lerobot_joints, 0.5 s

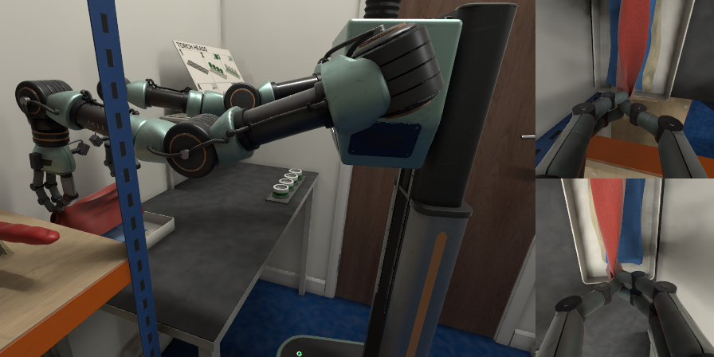R joints 69 -20 30 -9 -96 28, 686 -36 932, 8 -1 -100, 98 -20 8, 0, tips 0 -13 143, 12 -2 143, -12 -4 144. L joints 61 -7 45 -3 -97 -6, 716 156 927, 17 -4 -99, -97 19 -17, 0, tips 0 2 143, 12 -4 148, -12 -8 142. Torso joints 673. Base. Camera 190 672 1216, 11 -93 -34, -99 -13 3
{"right_j1.pos": 69.1, "right_j2.pos": -19.5, "right_j3.pos": 29.9, "right_j4.pos": -8.9, "right_j5.pos": -95.7, "right_j6.pos": 28.4, "right_grip.pos": 0, "right_thumb_x.pos": 0.0, "right_thumb_y.pos": -12.6, "right_thumb_z.pos": 142.7, "right_index_x.pos": 11.5, "right_index_y.pos": -2.4, "right_index_z.pos": 143.0, "right_middle_x.pos": -11.5, "right_middle_y.pos": -4.3, "right_middle_z.pos": 144.3, "left_j1.pos": 61.5, "left_j2.pos": -7.5, "left_j3.pos": 45.4, "left_j4.pos": -2.5, "left_j5.pos": -97.1, "left_j6.pos": -5.7, "left_grip.pos": 0, "left_thumb_x.pos": 0.0, "left_thumb_y.pos": 2.4, "left_thumb_z.pos": 142.5, "left_index_x.pos": 11.5, "left_index_y.pos": -3.6, "left_index_z.pos": 147.7, "left_middle_x.pos": -11.5, "left_middle_y.pos": -8.3, "left_middle_z.pos": 142.1, "t1.pos": 673.1, "forward.pos": 0.0, "left.pos": 0.0, "turn_left.pos": 0.0}

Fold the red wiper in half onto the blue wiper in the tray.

{"right_j1.pos": 64.2, "right_j2.pos": -18.4, "right_j3.pos": 37.0, "right_j4.pos": -11.4, "right_j5.pos": -87.5, "right_j6.pos": 26.4, "right_grip.pos": 0, "right_thumb_x.pos": 0.0, "right_thumb_y.pos": 9.5, "right_thumb_z.pos": 130.8, "right_index_x.pos": 11.5, "right_index_y.pos": -17.7, "right_index_z.pos": 134.0, "right_middle_x.pos": -11.5, "right_middle_y.pos": -22.1, "right_middle_z.pos": 133.1, "left_j1.pos": 65.9, "left_j2.pos": -8.4, "left_j3.pos": 34.1, "left_j4.pos": -3.5, "left_j5.pos": -83.3, "left_j6.pos": -4.5, "left_grip.pos": 0, "left_thumb_x.pos": 0.0, "left_thumb_y.pos": -19.2, "left_thumb_z.pos": 128.4, "left_index_x.pos": 11.5, "left_index_y.pos": 22.8, "left_index_z.pos": 132.6, "left_middle_x.pos": -11.5, "left_middle_y.pos": 0.8, "left_middle_z.pos": 138.1, "t1.pos": 673.2, "forward.pos": -0.1, "left.pos": 0.0, "turn_left.pos": 0.0}
